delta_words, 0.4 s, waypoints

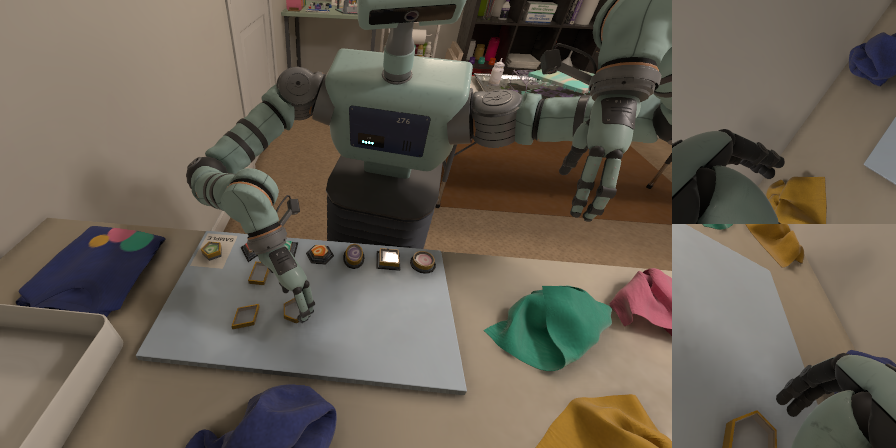R -61 509 371, 0 100 0, 59 0 -81, 54, tips 13 6 105, 18 73 105, 4 72 105. L 318 254 370, 0 100 0, 28 0 96, 81, tips 13 10 103, 18 -89 104, 3 -90 105. Base. Camera 560, 2 66 75, 100 -2 0

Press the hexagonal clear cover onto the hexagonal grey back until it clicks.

R right 1 down 5 tipaway 0 open 1t500500500i501500500m500500500 L right 1 B500500500
